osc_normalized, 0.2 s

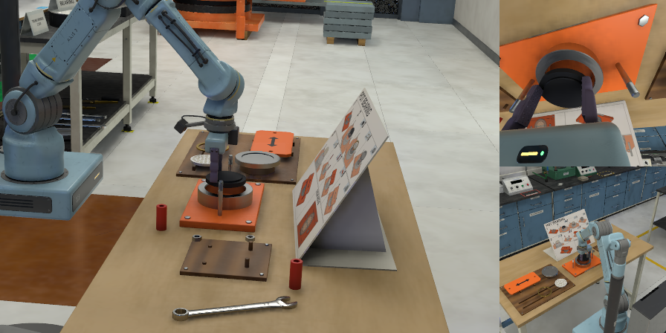R 548 -174 76, -1 0 -100, 0 100 0, 65. Base. Camera 743 -1928 641, -7 95 -30, 100 8 4

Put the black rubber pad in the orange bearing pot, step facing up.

[0.000, 0.000, -0.004, 0.000, 0.000, 0.000, -0.70, 0.000, 0.000, 0.000]
